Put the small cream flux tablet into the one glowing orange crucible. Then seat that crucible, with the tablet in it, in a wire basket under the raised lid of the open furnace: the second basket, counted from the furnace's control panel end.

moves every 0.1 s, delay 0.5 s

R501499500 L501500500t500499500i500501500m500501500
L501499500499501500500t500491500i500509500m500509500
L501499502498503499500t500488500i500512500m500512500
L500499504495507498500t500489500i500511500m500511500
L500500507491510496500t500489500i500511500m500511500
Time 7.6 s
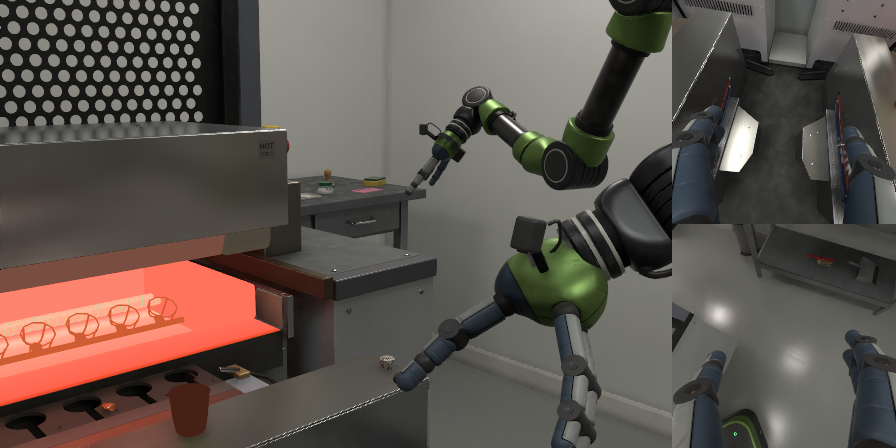C511 R555562693451582530543492590126t500425646i512574647m488574647e625542618 L532562378445569452432497574126t500575645i512426647m488426647e625551457

L499500511487515494500t500489500i500511500m500511500
L499500515484520493500t500489500i500511500m500511500
L498499518480525491500t500489500i500511500m500511500
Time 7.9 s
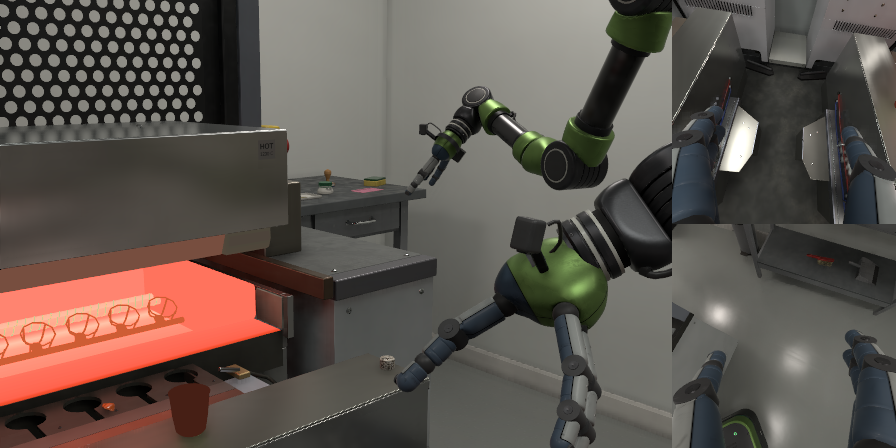C511 R555562693451582530543492590126t500425646i512574647m488574647e625542618 L532562378445569452433498574126t500573646i512429647m488429647e625551457

L498499521476529490500t500489500i500511500m500511500
L498499524473531489500t500489500i500511500m500511500
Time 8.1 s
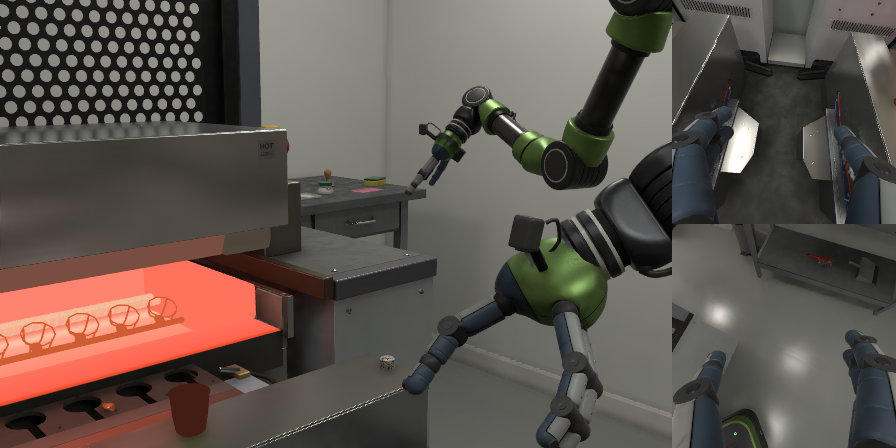C511 R555562693451582530543492590126t500425646i512574647m488574647e625542618 L532562379444568452435500576109t500564646i512437647m488437647e625551457

L498499525471533488500t500489500i500511500m500511500
L497499526471534488500t500489500i500512500m500512500
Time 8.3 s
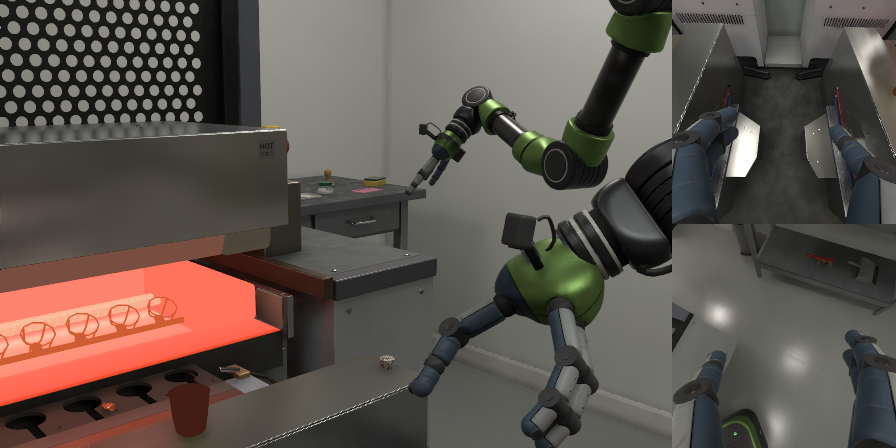C511 R555562693451582530543492590126t500425646i512574647m488574647e625542618 L532562381443567452441507580097t500558646i512443647m488443647e625551457

L497498526470535488500t500488500i500512500m500512500
L497498526470535489500t500492500i500507500m500507500
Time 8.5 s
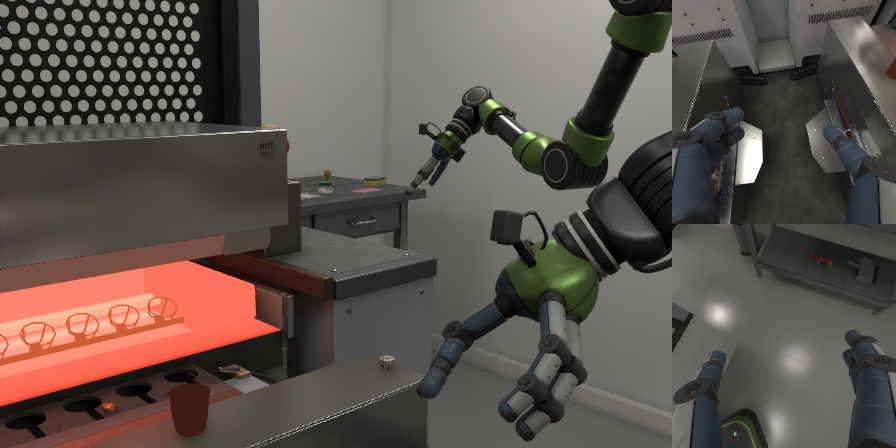C511 R555562693451582530543492590126t500425646i512574647m488574647e625542618 L531562384439564453453519586084t500551646i512450647m488450647e625551457

L497497525470535489500t500491498i500507499m500507499
L497496526471536489500t500496500i500504500m500504500
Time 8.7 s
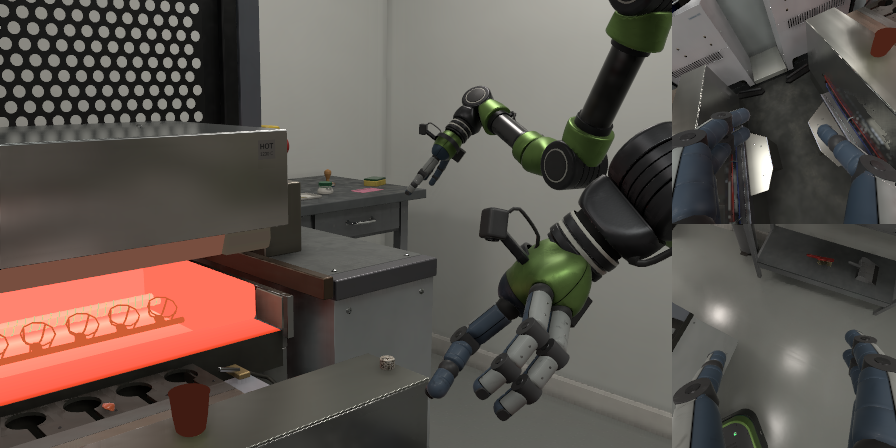C511 R555562693451582530543492590126t500425646i512574647m488574647e625542618 L531562388435561454471536589071t500545646i512456647m488456647e625551458

L497494526471536489500t500491498i500507499m500507499
R501499499 L498494525471536489500t500484495i500513497m500513497
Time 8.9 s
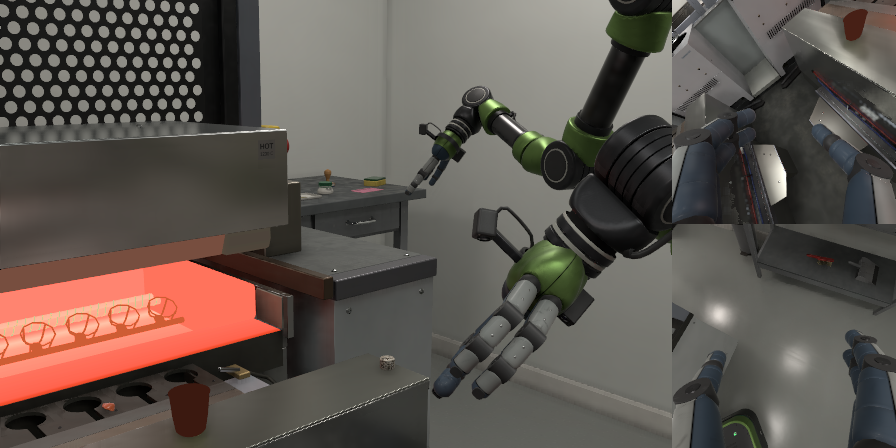C511 R555562693451582530543492590126t500425646i512574647m488574647e625542618 L530561392430558457492553585058t500538646i512463647m488463647e625551459

L497493525471536489500t500496499i500504499m500504499
L497492525472536489500t500505502i500497501m500497501
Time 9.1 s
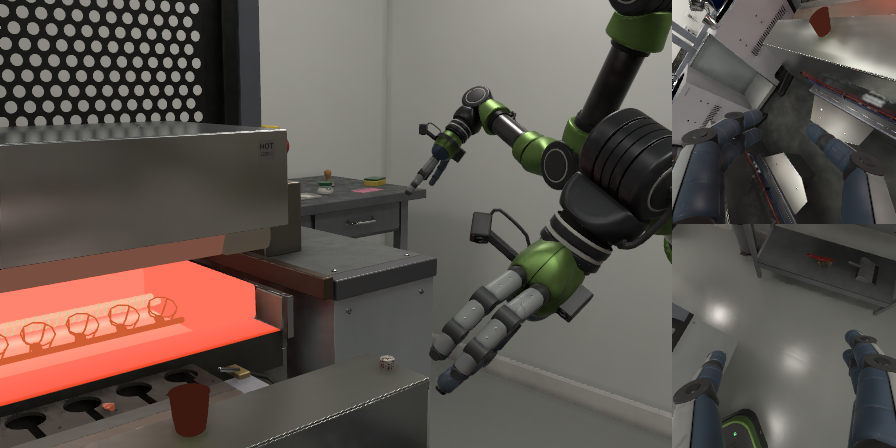C511 R555562693451582530543492590126t500425646i512574647m488574647e625542618 L529561397426555462512567573045t500532646i512469647m488469647e626552460

L497490525472536489500t500510503i500494502m500494502
L498489525472537488500
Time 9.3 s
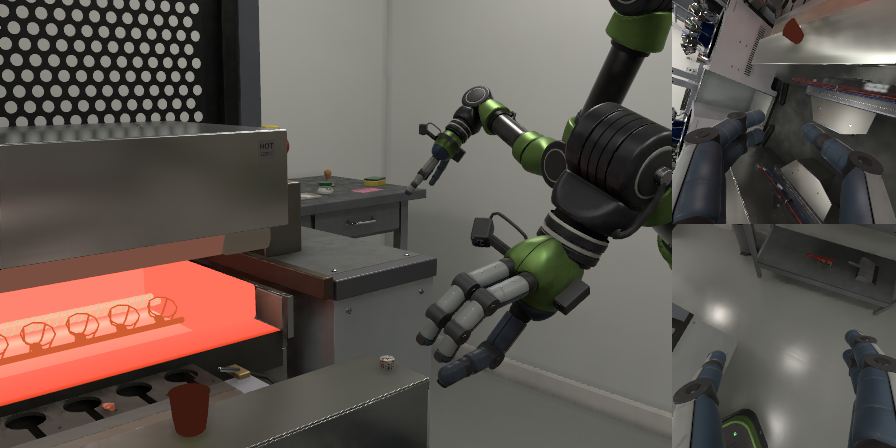C511 R555562693451582530543492590126t500425646i512574647m488574647e625542618 L528560401422554468531577556039t500528645i512472646m488472646e626552461

L498489525473537488500
L498488524473537488500
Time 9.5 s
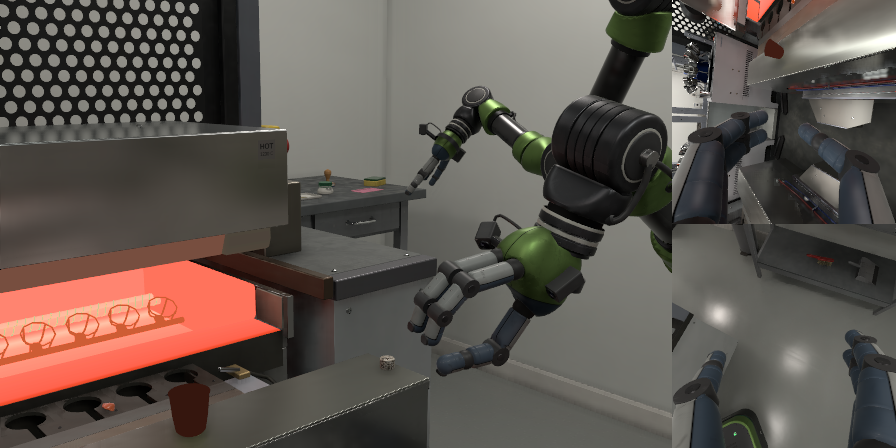C511 R555562693451582530543492590126t500425646i512574647m488574647e625542618 L528559406419554476546583533028t500522644i512477646m488477646e626552462

L498486524474537488500
L498485524474537488500
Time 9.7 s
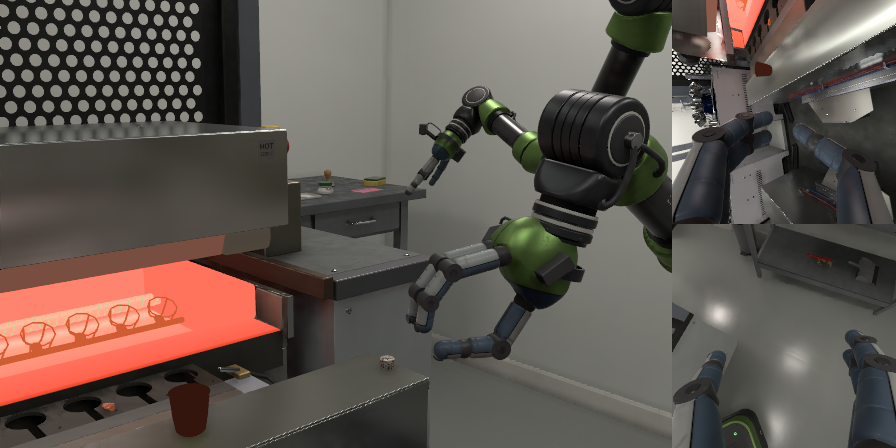C511 R555562693451582530543492590126t500425646i512574647m488574647e625542618 L527558411419556484556583508025t500521644i512478645m488478645e625552462

L498484525474538487500
L499483525474538487500
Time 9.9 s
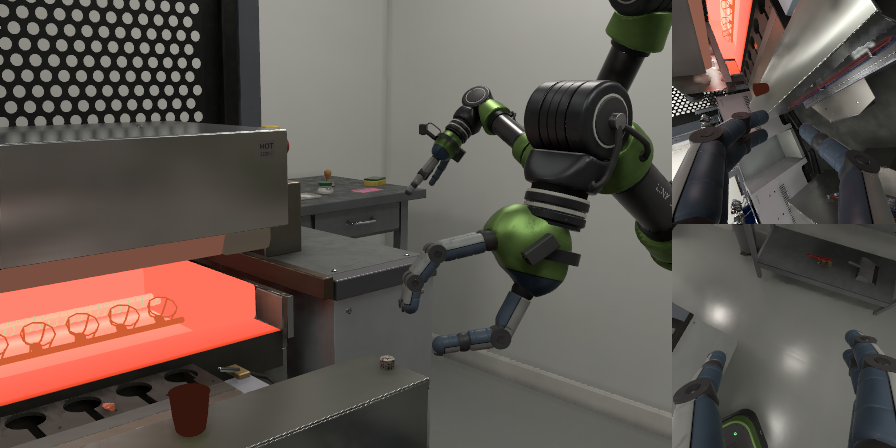C511 R555562693451582530543492590126t500425646i512574647m488574647e625542618 L526557415420560492560578482034t500526645i512475647m488475647e624552463

L499483525475538487500
L499482525475538487500
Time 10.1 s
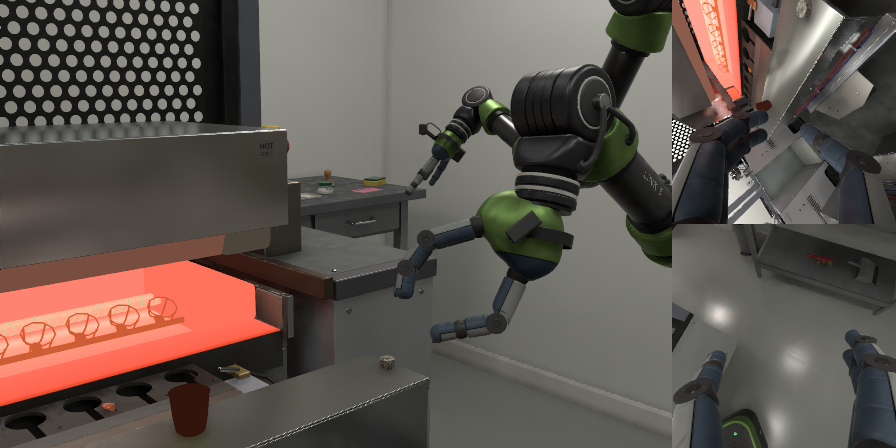C511 R555562693451582530543492590126t500425646i512574647m488574647e625542618 L526555420424565499559569457035t500527645i512475647m488475647e623551463

L498481526476539488500
L498481525476539488500
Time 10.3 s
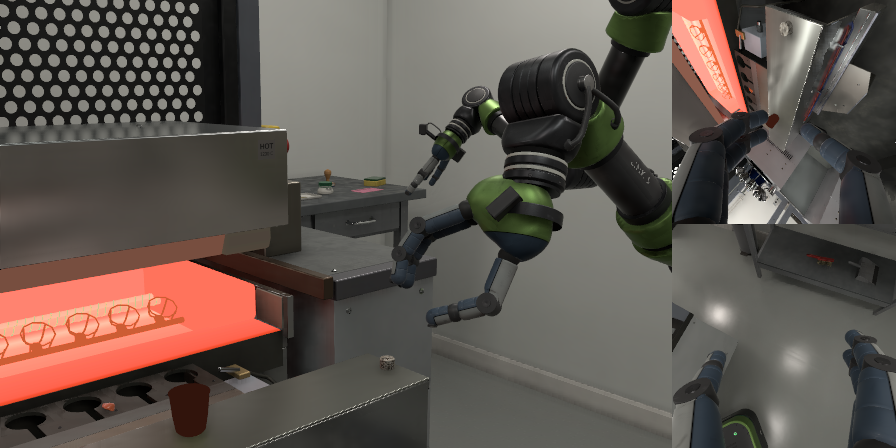C511 R555562693451582530543492590126t500425646i512574647m488574647e625542618 L525552424429570505551556435035t500527645i512474647m488475647e621551463

L499481525477538488500
L499483523478535489500
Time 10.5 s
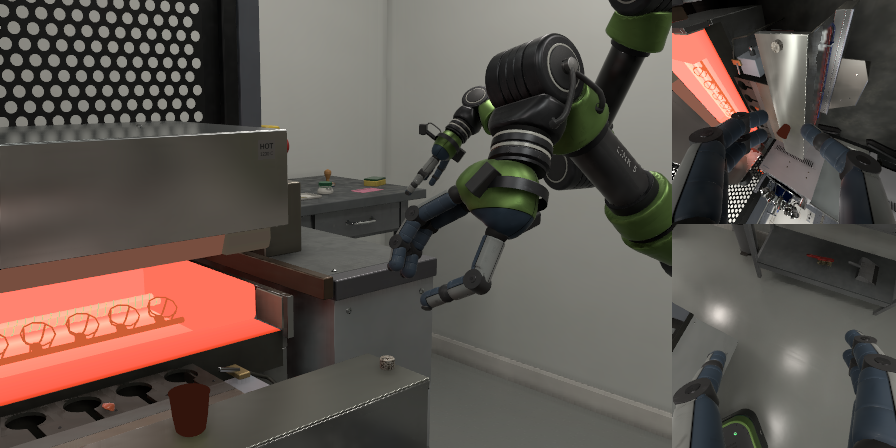C511 R555562693451582530543492590126t500425646i512574647m488574647e625542618 L525550429437577509538541417035t500527645i512474647m488474647e619551463

L499484520480532490500
L500487517483527491500
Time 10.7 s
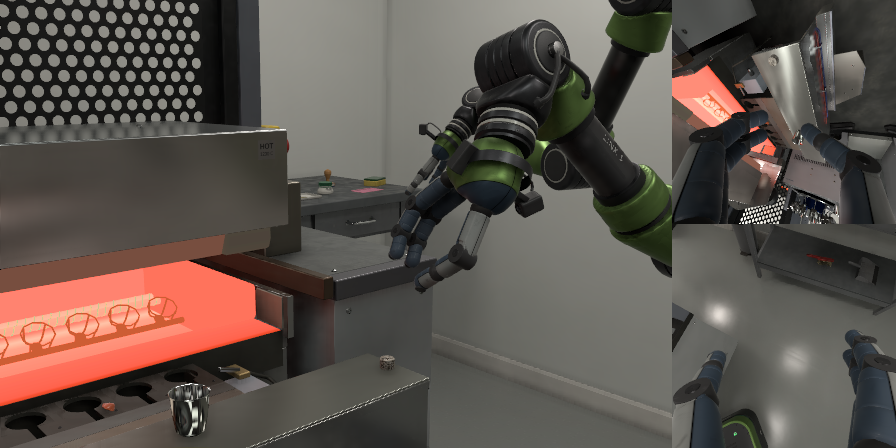C511 R555562693451582530543492590126t500425646i512574647m488574647e625542618 L525547433445583510521525406035t500527645i512474647m488474647e616550464

L500489514487523493500
L501492510490517495500
